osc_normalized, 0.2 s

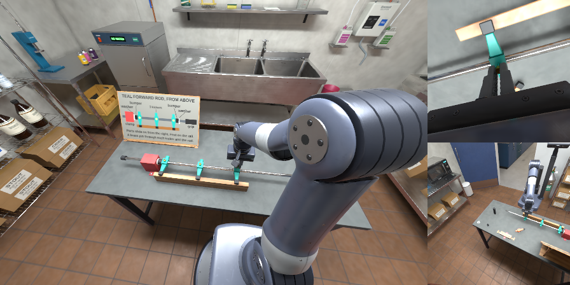R 398 104 957, 1 -1 -100, -2 100 -1, 8. Base. Head 8 48. Camera 18 165 1526, 66 9 -74, 14 -99 0

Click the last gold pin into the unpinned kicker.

[0.003, -0.001, -0.051, 0.000, 0.000, 0.000, 1.00, 0.000, 0.000, 0.000, 0.000, 0.000]
